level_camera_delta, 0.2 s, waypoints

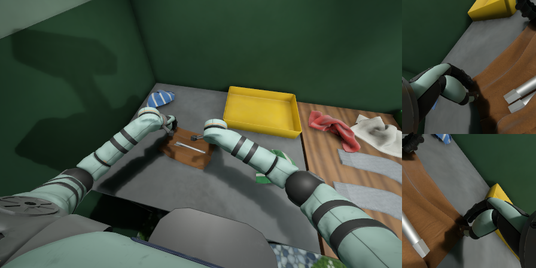R 41 568 385, 0 100 0, 16 0 99, 16, tips 13 26 103, 18 54 104, 4 56 105. L -152 567 433, 0 100 0, -31 0 -95, 17, tips 13 -26 103, 18 -55 105, 4 -55 105. Base. Head 14 49. Camera 1382, -2 81 58, 100 2 0

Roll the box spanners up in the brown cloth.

R501509501500500500503t500498501i500501501m500500501 L499510500500500500505t500503501i500499501m500498500 B500500500 E499500
